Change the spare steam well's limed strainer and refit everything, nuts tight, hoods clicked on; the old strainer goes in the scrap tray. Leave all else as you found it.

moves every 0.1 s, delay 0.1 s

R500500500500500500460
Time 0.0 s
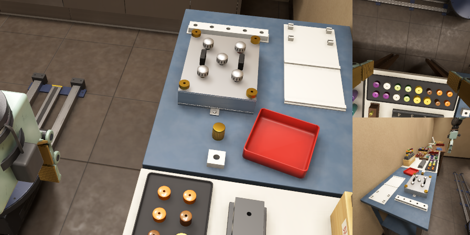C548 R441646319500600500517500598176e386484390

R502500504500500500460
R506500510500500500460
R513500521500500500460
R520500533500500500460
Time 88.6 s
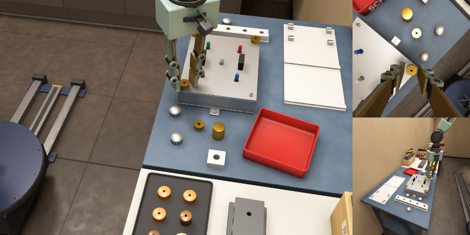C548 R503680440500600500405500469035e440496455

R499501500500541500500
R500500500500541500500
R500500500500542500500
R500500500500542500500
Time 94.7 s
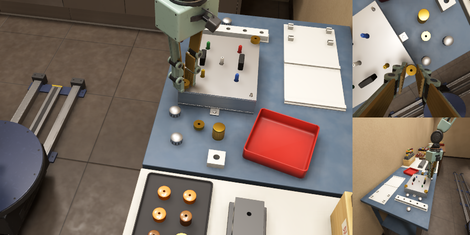C548 R503680440500600500429500430025e440496455

R500498500500482500500
R500498500500495500500
hold
hold
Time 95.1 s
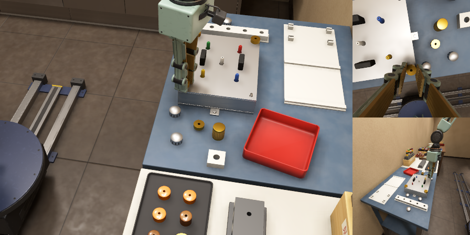C548 R503680440500600500454500411025e440496455

R500499500500500500510
R500500500500503500500
R500500500500517500500
R500500500500532500500
R500500500500540500500
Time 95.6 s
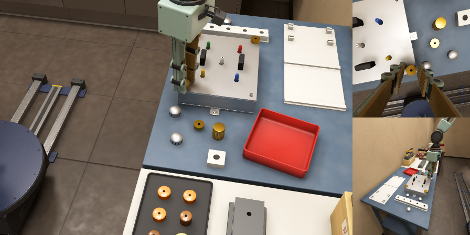C548 R503680440500600500446500416035e440496455

R500500500500541500500
R500500500500542500500
R500501500500542500500
R500501500500541500500
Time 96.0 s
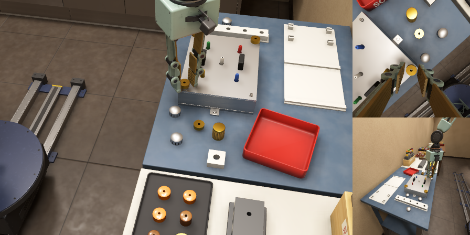C548 R503680440500600500408500461035e440496455

R500500500500541500500
R500499500500541500500
R500500500500541500500
R500500500500541500500
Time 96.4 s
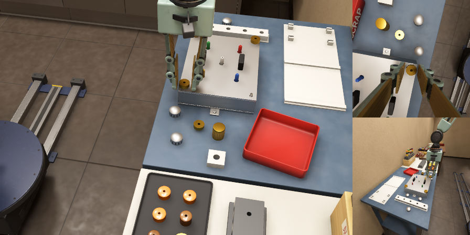C548 R503680440500600500402500520035e440496455

R500500500500541500500
R500500500500541500500
R500500500500541500500
R500500500500541500500
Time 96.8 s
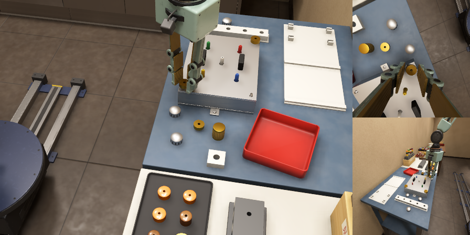C548 R503680440500600500431500572035e440496455

R500500500500541500500
R500500500500541500500
R500500500500541500500
R500499500500542500500
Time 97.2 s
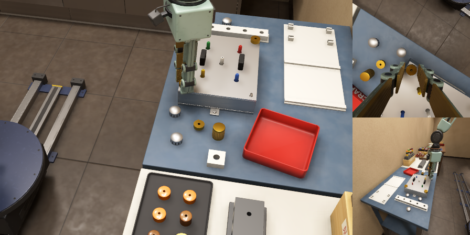C548 R503680440500600500491500600035e440496455

R500500500500542500500
R500500500500541500500
R500500500500541500500
R500500500500541500500
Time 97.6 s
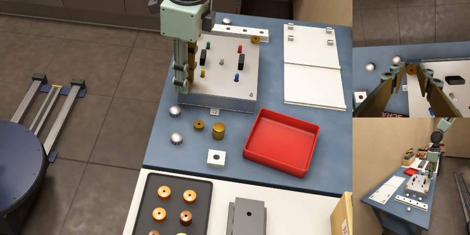C548 R503680440500600500543500590035e440496455

R500500500500541500500
R500500500500541500500
R500500500500541500500
R500500500500541500500
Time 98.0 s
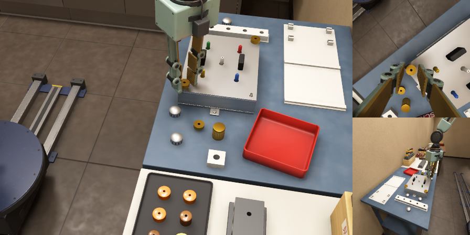C548 R503680440500600500590500543035e440497455

R500500500500541500500
R500500500500541500500
R500500500500542500500
R500500500500542500500
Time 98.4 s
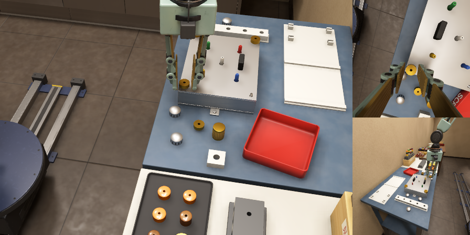C548 R503680440500600500600500492035e440497455

R500500500500541500500
R500500500500541500500
R500500500500541499500
R500500500500541499500
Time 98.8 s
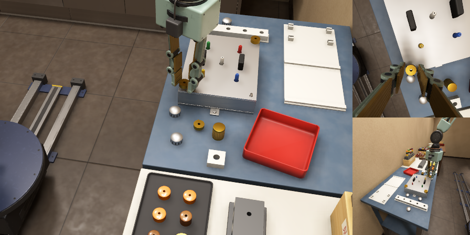C548 R503680440500600500577500437035e440497455

R500500500500541500479
R500500500500531500500
R500500501500515500500
hold
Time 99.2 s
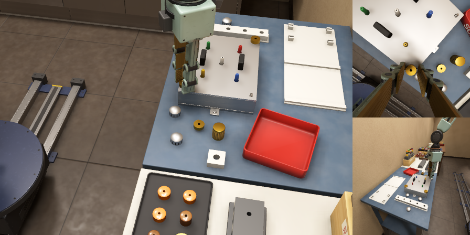C548 R503680440500600500533500405030e440496455

hold
hold
hold
hold
R500499500500483500500
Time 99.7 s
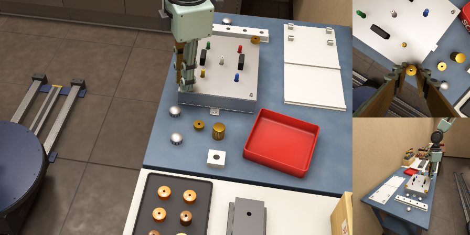C548 R503680440500600500530500404025e440496455

R500499500500466500500
R500499500500458500500
R500499500500459500500
R500499500500459500500
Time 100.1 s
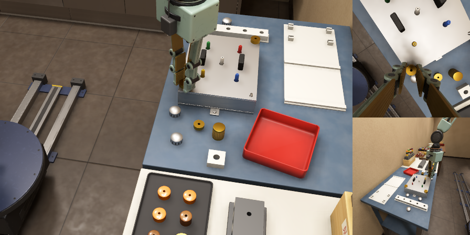C548 R503680440500600500570500428025e440496455

R500499500500459500500
R500499500500459500500
R500499500500459500500
R500499500500459500500
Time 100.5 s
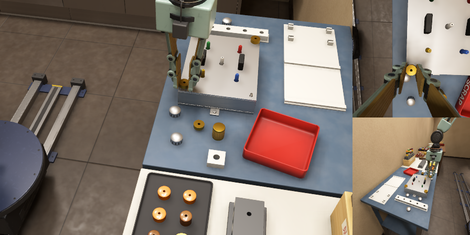C548 R503680440500600500598500480025e440496455

R500499500500459500500
R500499500500458500500
R500499500500459500500
R500499500500459500500
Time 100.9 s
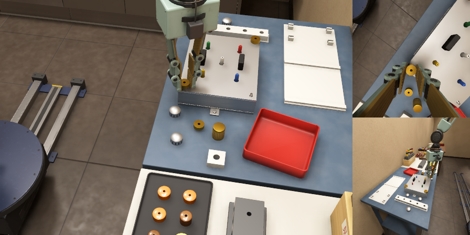C548 R503680440500600500592500540025e440496455

R500499500500459500500
R500498500500458500500
R500498500500458500500
R500498500499459500500
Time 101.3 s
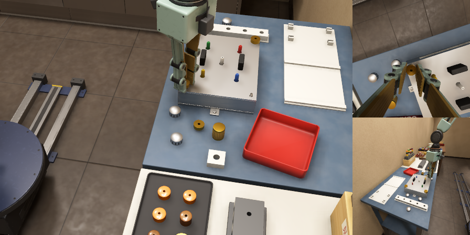C548 R503680440500600500553500585025e440496455

R500498500500459500500
R500498500500459500500
R500498500500459500500
R500498500500459500500
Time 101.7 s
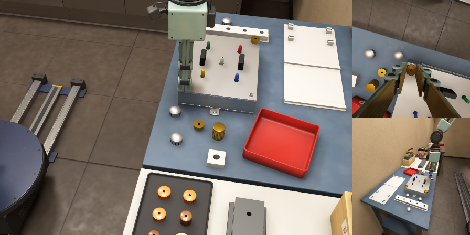C548 R503680440500600500496500600025e440497455

R500498500500459500500
R500498500500458500500
R500498500500458500500
R500498500500459500500
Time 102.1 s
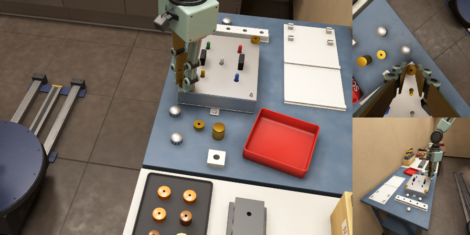C548 R503680440500600500440500580025e440497455

R500498500500459500500
R500498500500459500500
R500498500500459500500
R500498500500458500500
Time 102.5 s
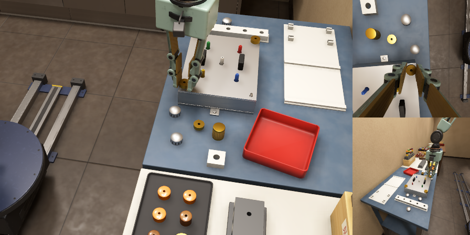C548 R503680440500600500405500532025e440496455

R500497500500458500500
R500497500500459500500
R500497500500459500500
R500497500500459500500
